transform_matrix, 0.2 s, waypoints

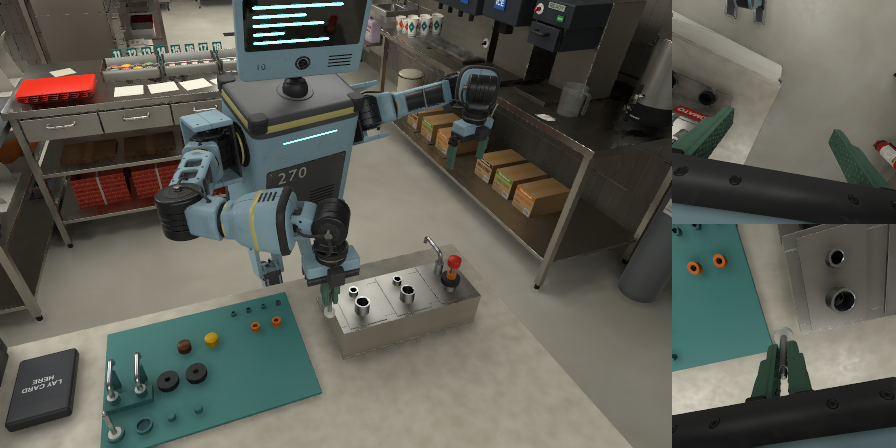R 525 -190 201, 0 0 -100, 22 97 0, 9. L 342 383 296, 0 0 -100, 0 100 0, 110. Base. Camera 1089 -547 906, -67 44 -60, 54 84 2
right matrix: -0.975 0.224 -0.003 0.525 0.224 0.975 -0.001 -0.190 0.003 -0.001 -1.000 0.201; gripper: 0.009
left matrix: -1.000 -0.002 -0.004 0.342 -0.002 1.000 0.000 0.383 0.004 0.000 -1.000 0.296; gripper: 0.110
base: 0.000 0.000 0.000

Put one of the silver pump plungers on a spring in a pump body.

right matrix: -0.974 0.224 0.001 0.531 0.224 0.974 -0.001 -0.136 -0.001 -0.001 -1.000 0.209; gripper: 0.000
left matrix: -1.000 -0.002 -0.002 0.342 -0.002 1.000 -0.001 0.383 0.002 0.000 -1.000 0.296
